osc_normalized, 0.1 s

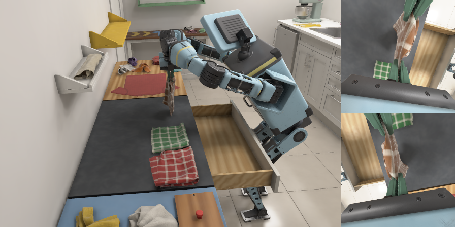R 559 -85 1054, 0 15 -99, 100 -1 0, 4. L 561 28 1053, 0 -17 -99, -100 1 0, 4. Base. Camera 649 1478 1600, -5 -88 -46, -100 8 -4

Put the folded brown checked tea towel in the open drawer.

[0.000, 0.000, 0.000, 0.000, 0.000, 0.000, 1.00, 0.000, 0.000, 0.000, 0.000, 0.000, 0.000, 0.99, -0.085, -0.016, 0.000]
